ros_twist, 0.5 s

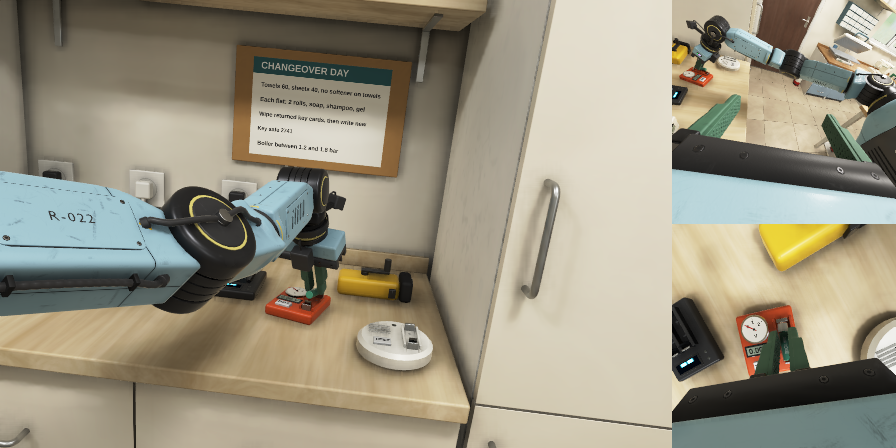R 655 -508 55, 40 -13 -91, -28 -96 1, 13. L 424 -44 343, -27 -91 -31, -96 23 17, 110. Camera -154 -565 390, 97 4 -26, 6 -99 10

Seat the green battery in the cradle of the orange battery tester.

right_twist: {linear: {x: -0.002, y: -0.001, z: -0.020}, angular: {x: -0.07, y: -0.26, z: 0.00}}
right_gripper: {position: 0.000}
left_twist: {linear: {x: 0.000, y: 0.000, z: 0.000}, angular: {x: 0.00, y: 0.00, z: 0.00}}
left_gripper: {position: 0.110}
